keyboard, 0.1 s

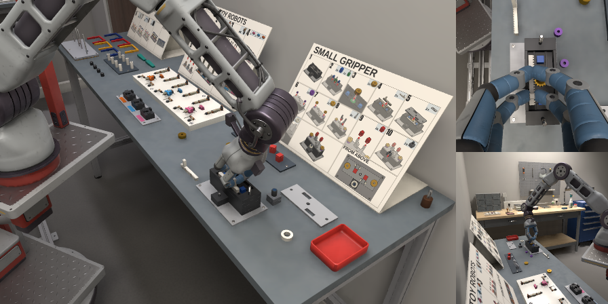R 6 536 692, -27 86 44, 84 -2 55, 0, tips 18 -3 146, 18 6 146, -18 8 146, -18 -9 146. Camera 619, 0 56 83, 100 0 0

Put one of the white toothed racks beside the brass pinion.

> f2
